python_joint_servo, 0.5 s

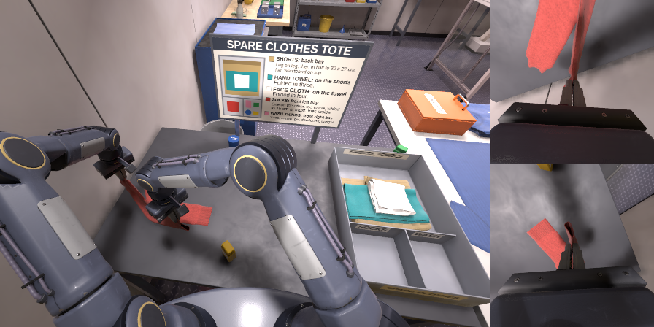R joints -44 70 13 68 -28 62 15, 385 230 136, -2 1 -100, -80 60 2, 3. L joints 26 42 5 76 -41 49 54, 553 466 137, 13 21 -97, -81 59 2, 2. Torso joints 574. Base. Head 0 49. Camera 51 3 785, 66 0 -75, 0 -100 0
right.servo_j([-0.776, 1.230, 0.234, 1.187, -0.483, 1.076, 0.262])
right.gripper.move(0.003)
left.servo_j([0.451, 0.735, 0.094, 1.330, -0.720, 0.848, 0.944])
left.gripper.move(0.002)
torso.move(0.574)
base.move(0.000, 0.000, 0.000)
head.move(0.001, 0.850)

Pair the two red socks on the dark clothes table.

right.servo_j([-0.789, 1.221, 0.226, 1.186, -0.490, 1.087, 0.271])
right.gripper.move(0.000)
left.servo_j([0.466, 0.717, 0.107, 1.340, -0.701, 0.836, 0.927])
left.gripper.move(0.000)
head.move(0.002, 0.848)
